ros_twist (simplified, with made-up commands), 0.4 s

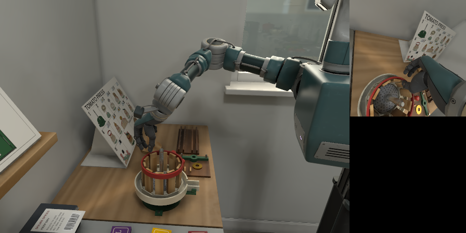R 555 26 176, -7 4 -100, 88 -46 -8, 17, tips 15 31 124, 24 63 125, 6 63 125, -10 41 63, -22 39 58. Base. Camera 292 682 609, 23 -88 -42, -97 -26 2

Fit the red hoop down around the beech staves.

twist: {linear: {x: 0.000, y: 0.000, z: 0.009}, angular: {x: 0.00, y: 0.00, z: 0.00}}
gripper: {position: 0.017}
thumb: {thumb_x: 0.000, thumb_y: 0.000, thumb_z: 0.000}
index: {index_x: 0.000, index_y: 0.000, index_z: 0.000}
middle: {middle_x: 0.000, middle_y: 0.000, middle_z: 0.000}
ring: {ring_x: 0.000, ring_y: -0.002, ring_z: 0.003}
little: {little_x: -0.001, little_y: 0.000, little_z: 0.002}
cmd_vel: {linear: {x: 0.000, y: 0.000}, angular: {z: 0.000}}
